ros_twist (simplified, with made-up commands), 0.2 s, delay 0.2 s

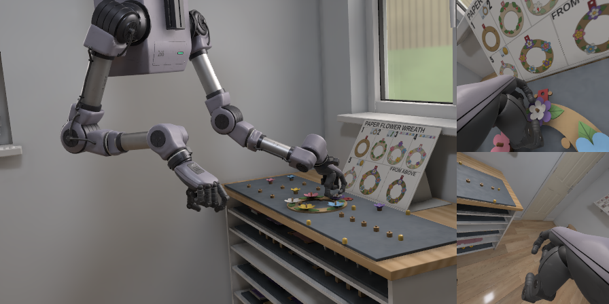R 305 -290 149, 0 0 -100, 99 -15 0, 22, tips 15 21 109, 23 73 110, 5 43 74, -11 40 66, -27 37 59. L 488 379 27, 0 0 -100, -30 -95 0, 20, tips 15 -22 108, 23 -70 109, 5 -43 74, -11 -40 66, -27 -37 59. Base. Camera 904 -1498 519, -40 90 -16, 92 39 -7

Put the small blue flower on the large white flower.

right_twist: {linear: {x: 0.000, y: 0.000, z: 0.000}, angular: {x: 0.00, y: 0.00, z: 0.00}}
right_gripper: {position: 0.022}
right_thumb: {thumb_x: 0.000, thumb_y: 0.000, thumb_z: 0.000}
right_index: {index_x: 0.000, index_y: 0.000, index_z: 0.000}
right_middle: {middle_x: 0.000, middle_y: 0.000, middle_z: 0.000}
right_ring: {ring_x: 0.000, ring_y: 0.000, ring_z: 0.000}
right_little: {little_x: 0.000, little_y: 0.000, little_z: 0.000}
left_twist: {linear: {x: -0.055, y: 0.068, z: 0.070}, angular: {x: 0.00, y: -0.01, z: 0.22}}
left_gripper: {position: 0.023}
left_thumb: {thumb_x: 0.000, thumb_y: 0.009, thumb_z: 0.000}
left_index: {index_x: 0.001, index_y: -0.005, index_z: 0.000}
left_middle: {middle_x: 0.000, middle_y: 0.000, middle_z: 0.000}
left_ring: {ring_x: 0.000, ring_y: 0.000, ring_z: 0.000}
left_little: {little_x: 0.000, little_y: 0.000, little_z: 0.000}
cmd_vel: {linear: {x: 0.000, y: 0.000}, angular: {z: 0.00}}
